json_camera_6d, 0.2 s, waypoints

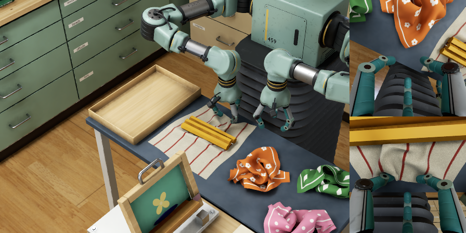R 191 -9 1969, 11 70 70, -30 -65 70, 50, tips 0 -40 147, 25 15 145, -26 14 145. L 316 18 1796, 5 74 67, -96 23 -18, 60, tips 0 38 147, 33 -19 146, -33 -19 147. Base. Camera 1324, -5 -75 -66
{"right": {"position": [0.191, -0.009, 1.969], "rotation": [-0.949, 0.285, -0.138, -0.297, -0.652, 0.698], "gripper": 0.050, "thumb": [0.000, -0.040, 0.147], "index": [0.025, 0.015, 0.145], "middle": [-0.026, 0.014, 0.145]}, "left": {"position": [0.316, 0.018, 1.796], "rotation": [0.290, 0.630, -0.720, -0.956, 0.229, -0.185], "gripper": 0.060, "thumb": [0.000, 0.038, 0.147], "index": [0.033, -0.019, 0.146], "middle": [-0.033, -0.019, 0.147]}, "base": [0.000, 0.000, 0.000]}

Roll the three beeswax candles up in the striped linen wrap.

{"right": {"position": [0.192, -0.006, 1.971], "rotation": [-0.953, 0.275, -0.126, -0.282, -0.657, 0.699], "gripper": 0.050, "thumb": [0.000, -0.037, 0.147], "index": [0.033, 0.018, 0.147], "middle": [-0.034, 0.018, 0.147]}, "left": {"position": [0.317, 0.018, 1.796], "rotation": [0.290, 0.630, -0.720, -0.956, 0.230, -0.185], "gripper": 0.061, "thumb": [0.000, 0.038, 0.147], "index": [0.033, -0.019, 0.147], "middle": [-0.033, -0.019, 0.146]}, "base": [0.001, 0.000, -0.001]}
